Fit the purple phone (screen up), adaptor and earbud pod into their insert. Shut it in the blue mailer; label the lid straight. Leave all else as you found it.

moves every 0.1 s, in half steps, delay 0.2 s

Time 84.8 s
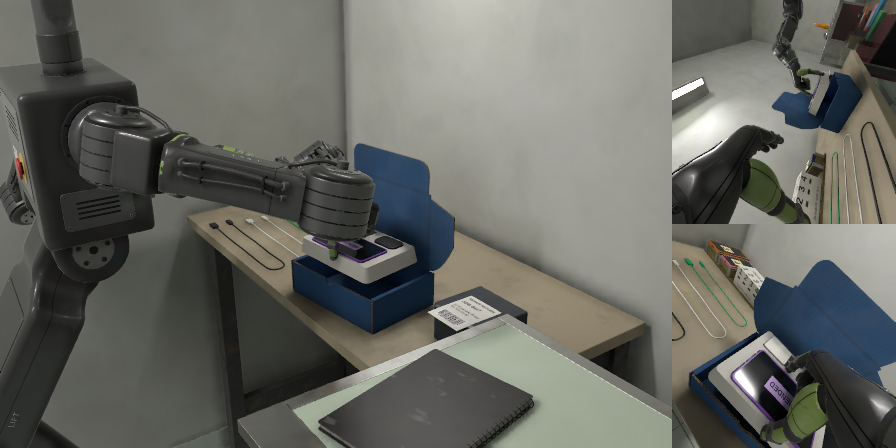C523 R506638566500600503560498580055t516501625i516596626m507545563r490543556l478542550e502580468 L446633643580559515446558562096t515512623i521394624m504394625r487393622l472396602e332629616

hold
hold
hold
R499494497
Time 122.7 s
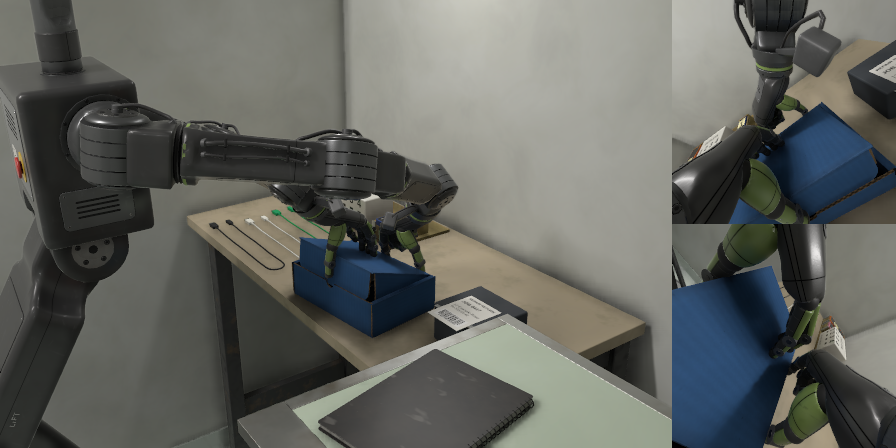C523 R533654579516598513436500577055t513499625i514594626m506544572r491541565l478540559e505578499 L507647566506600505424508435094t515508624i521400625m504398624r488401622l473404606e440602609

Rt501501500i501499500r499500499 L477506488512500487500t500491502i500506502m500511502
Rt501500500i501500500 L472498480512500486500i500506501m500512501
L460494471506500491500t500497500i500505501m500509501
Ri501501500 L454494464502500496500t500504499i500503500m500506500
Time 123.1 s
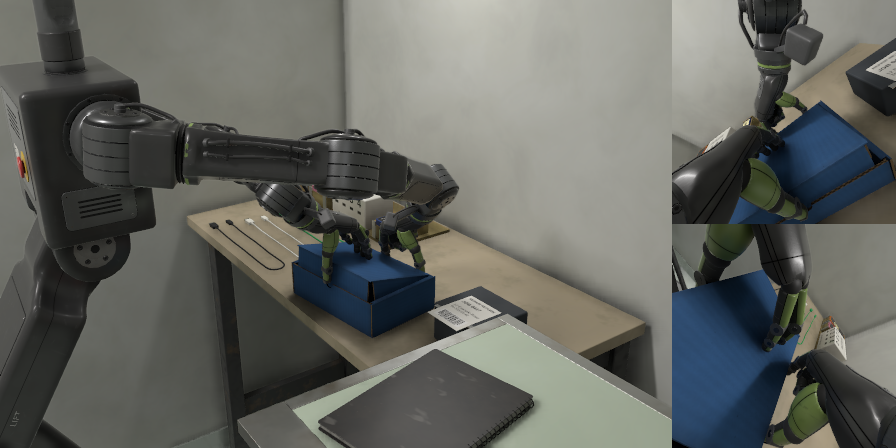C523 R533654579515598513436500576054t514500625i514594626m506544572r490541564l479540558e505577499 L504648564513598511425517436085t515501626i521401626m504400626r488400622l473404606e440603608

L452498463t500506498i500501500e501508481
Rt501499500m500500501 L461504469t500506499m500504500e499510480
L474514479t500504499i500498500m499503500e493518484
Rr500500501 L485522489i500497500m499502500e487524488
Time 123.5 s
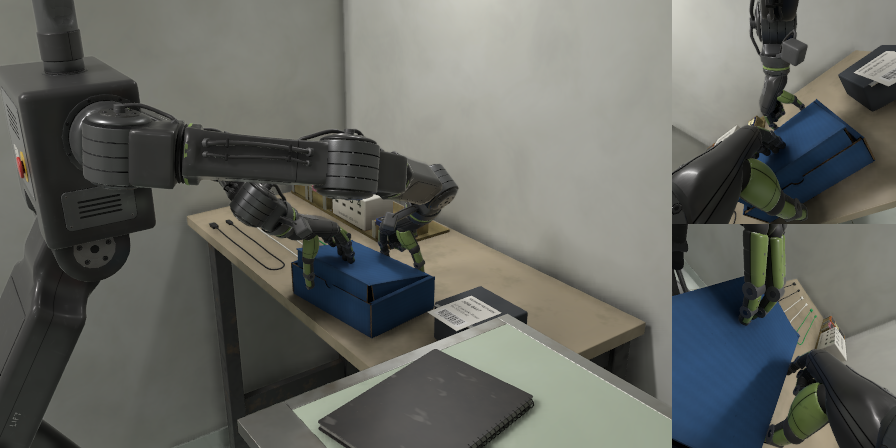C523 R533654579515598513435500576055t514499625i514594626m506544572r490540564l479540558e505577499 L496647557517598514426522437084t515503625i521404626m504404626r488400622l473404606e440605605

Rl500500501 L491524496m500501500e486526492
L493524497e486524492
L494524500m500500499e486524492
Ri501501500 L496518500e489518495
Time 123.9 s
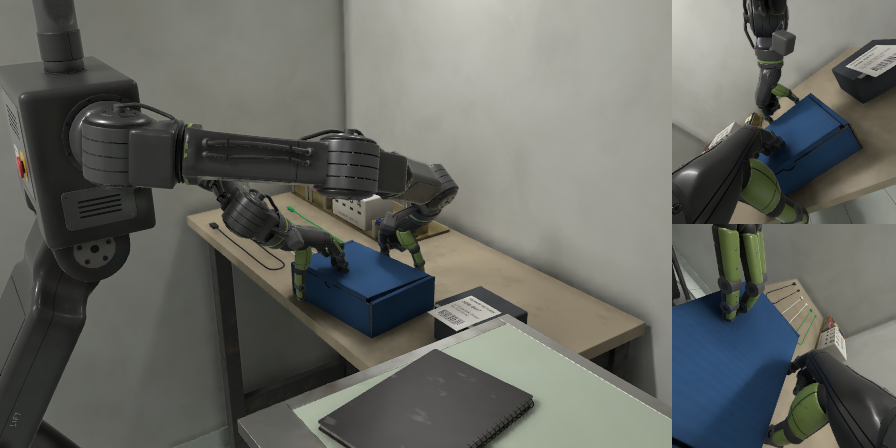C523 R533654579515598513436500576055t514499624i514594626m506544572r490540565l479540558e505577499 L493651554516598514426521436088t515506624i521401626m504403626r488400622l473404606e437609602

L496510500i500499499m500501500
L497498501m500501501
L501484503
L502470505
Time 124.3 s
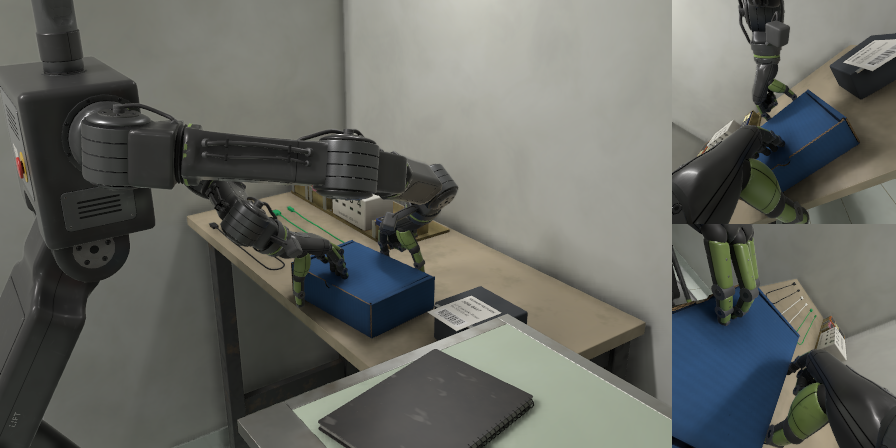C523 R533654579516598513436500576055t514499624i514595626m506544572r490540565l479540559e505578499 L493654554517598514426522437090t515506624i521401626m504401624r488400622l473403606e435612601

L502462505m500499500
L498468504
hold
Lm500499500
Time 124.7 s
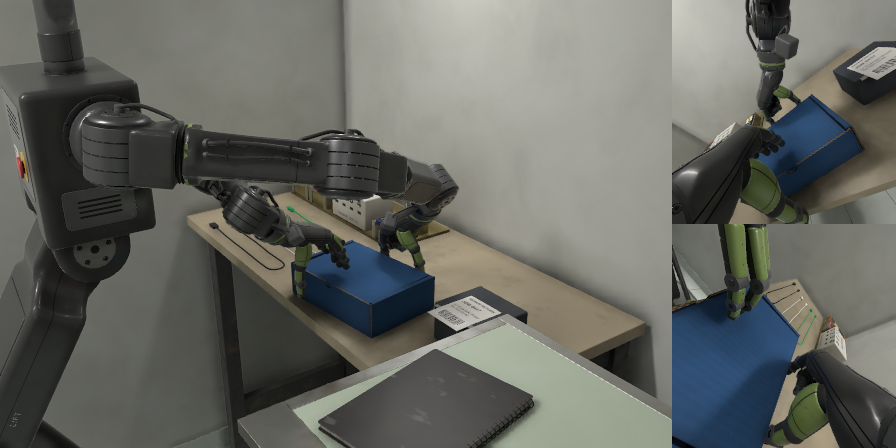C523 R533654579515598513436500576056t515499624i515595626m506544572r490540565l479540559e505577499 L494648555516598513426521436090t515506624i521400625m504402625r488400622l473403606e436611602

hold
hold
R500482496504506500500t501508500i501490500 L492496519502510501500t500488500i500513500m500512500r500510499l500511503
R503466488510514502500t501518501i501480500m500500498r500500498l500500498 L484494539505522504500l500512503
R507458473514522503500t502528499i502470498m500500497r500500497 L479492556507536505500t500489500i500512500m500512500r500511500l500513502e483476590
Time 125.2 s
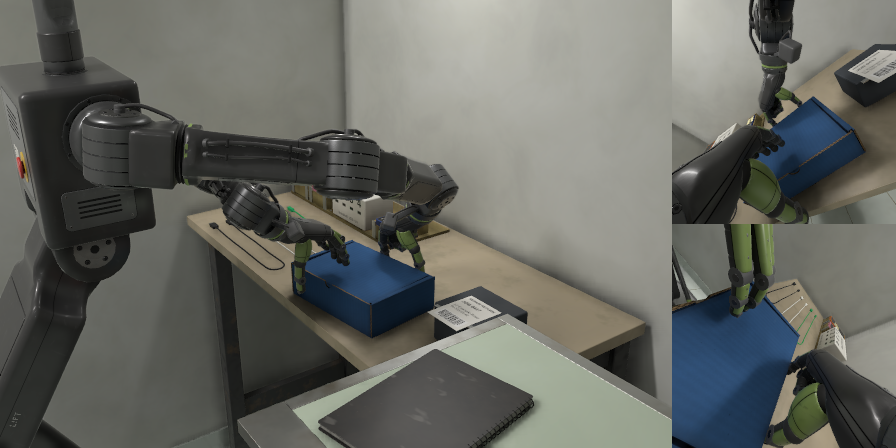C523 R533654578515598513436500577056t515499624i515595626m506544572r490540565l479540559e505577499 L494647555516598513425521437090t515506624i521401625m504401625r488401622l473403606e437610602

R504462458516526504500t502529497i502472496m500500497l501500497 L476490564509548506500t500490500i500512500m500512500r500512500l499507499
R503470450516530502500t502529493i502473493m500500497r500500497l501501498 L476488564509552506500t500489500i500513500m500512500r500513500
R501484466511520500500t502525492i503477492m500500497r500500497l501501498 L484492539505534504500t500490500i500512500m500512500r500512500l499507499
R499494487t499494502i498508503m500500505r500500504l500499504 Lt500491500i500510500m500511500r500512500l500504500
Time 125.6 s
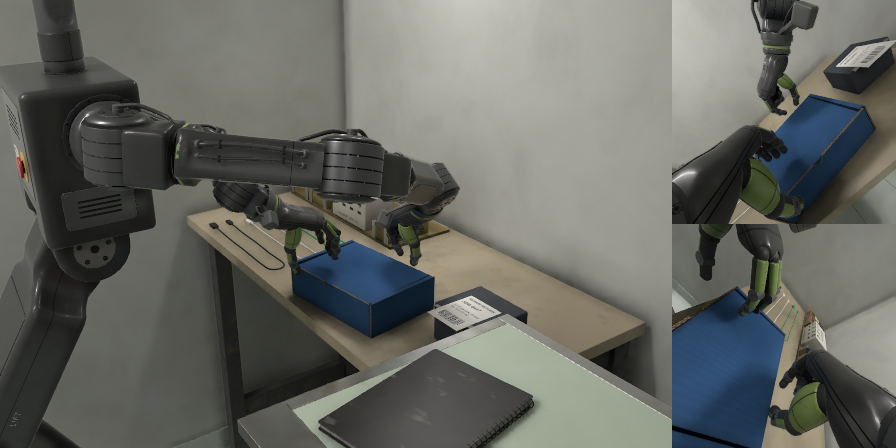C523 R535646572516597521450490586010t516528623i517562623m506544569r490540562l479540556e506574486 L490646567516598514409521463058t515491625i521418625m504417625r488416622l473420610e433606620

R498498499502500501500t499493503i498507504m500500505l500499504 Lt500490500i500505500m500505500r500505500l500505500
Rt498488504i497514505m500500506 Lt500501500i500501500m500501500r500505500l500504500
Rt499494502 Lt501492498i500505499m500503499l500503500
Ri499505501 L496498500500500500500t500498499i500501500m500501500
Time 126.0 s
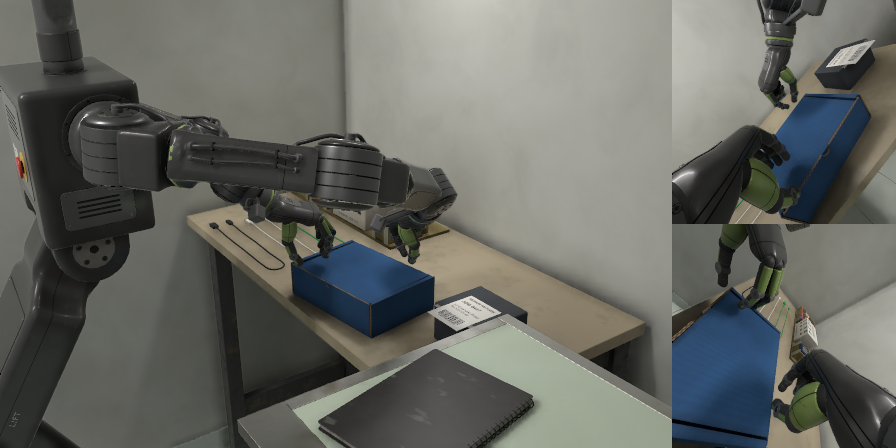C523 R535645569517596524455486588003t516533623i517560624m506543572r490540564l479539558e505573478 L488645570517598514406520473036t515481625i521429625m504429625r488428622l472425609e429603628

Lt501487498i500506499m500504499
R493496495500502500500 L500496504500502500500t500501501i500499501m500500501
R486492481504510500500 L508490512503512499500t500497500i500502500m500502500
R478486465511520500500 L513484521504526500500t499504501i500497501m500499501
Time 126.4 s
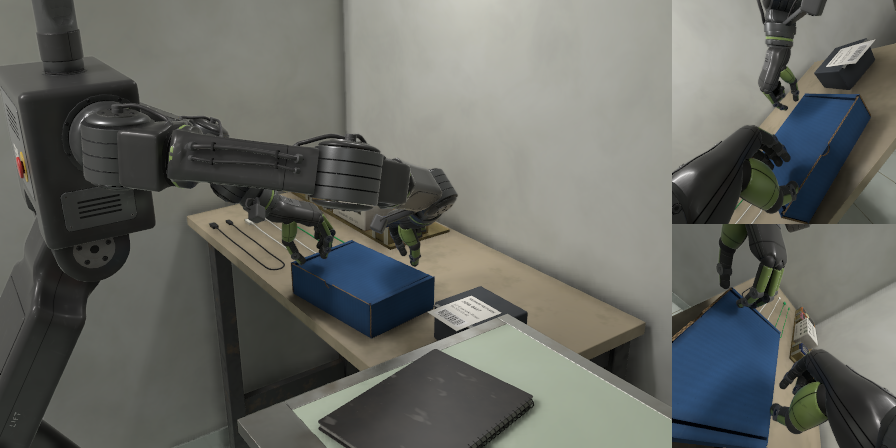C523 R535645569517596524455486588012t515527625i515566625m506543574r490540566l479539559e505573478 L488645570516598514406520473026t515473623i521433625m504431625r488430622l472428609e429603628

R469480444515534500500 L517482526507538499500
R468478431518544499500 L520482530508546497500i500498500m500499500
R476480426522548498500 L518488529510548497500t500501500e474454552
R486484429524550499500 L520492530512548498500
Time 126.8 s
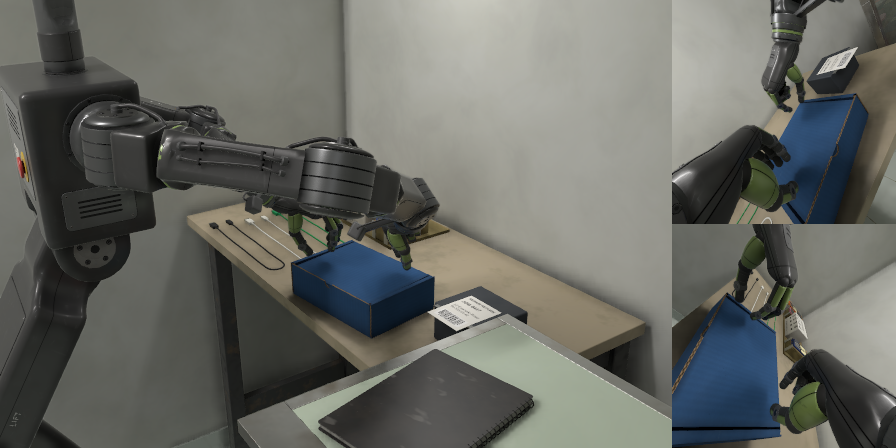C523 R530642559522594528473478594013t515527625i515566625m506543574r490540566l479539559e501571465 L493642575520597514402521495029t515475624i521431626m504431626r488430622l472428609e427598635

R497488434524550499500 L523496529513548501500
R503492439525548497500 L523498529514548503500
R507496440527546498500 L524500527515546506500
R509500441529546499500 L525500528518546509500
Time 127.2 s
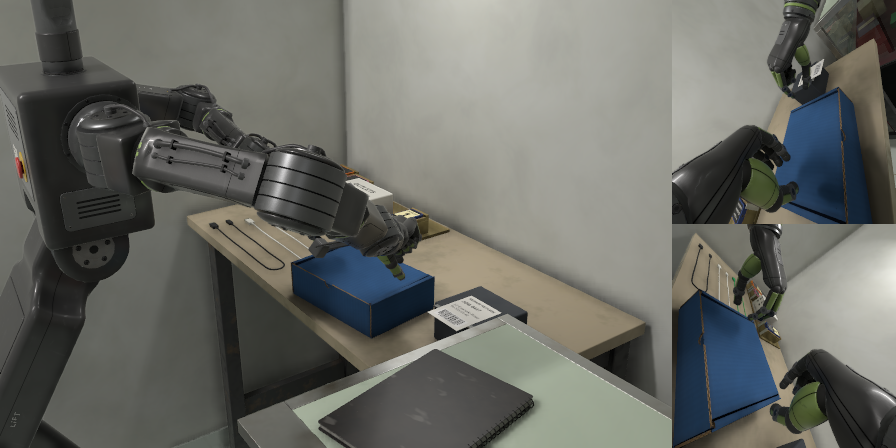C523 R529639544534588534508461592013t515527625i515566625m506543574r490540566l479539559e492567446 L498641581525596514407520532030t515476624i521431625m504430625r488430622l472428609e422588645

R511502442530546499500 L527502528520546510500e524424495
R509502445532544500500 L528502531518542509500e530420484
R509506445534544501500e486512488 L525502530513534510500e527438481
R508508443534544501500e493510495 L521502524509524506500e520460482
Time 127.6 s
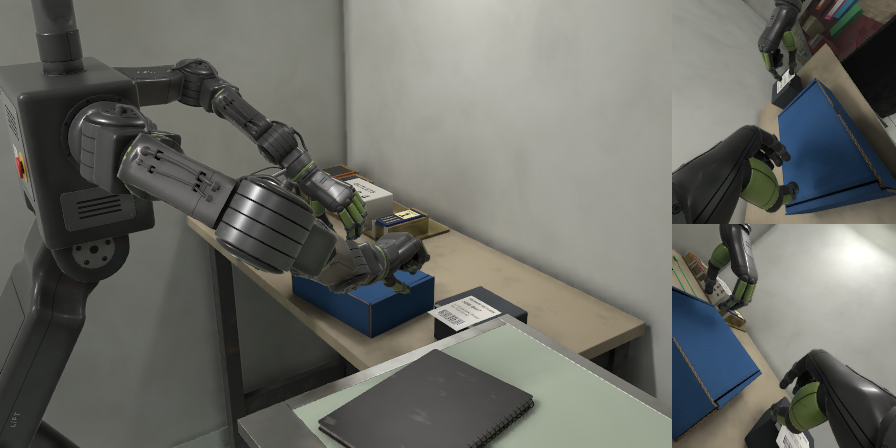C523 R532639531547579539537442573013t515527625i515566625m506543574r490540566l479539559e482573435 L504642587524595518423507563030t515476624i521431625m504430625r488430622l472428609e424575646

R507512440534542501500 L510500513
R507518440529540503500
R506516448521532502500
R504512463514522502500
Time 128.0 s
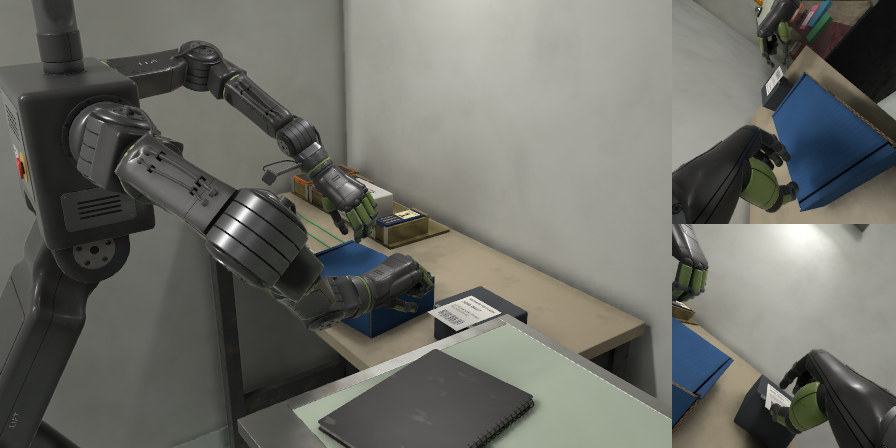C523 R535642518558570541557429540013t515527625i515566625m506543574r490540566l479539559e479575433 L508642591524595520433501574030t515476624i521431625m504430625r488430622l472428609e428565643

R501506481
R500500496501504498500
hold
hold
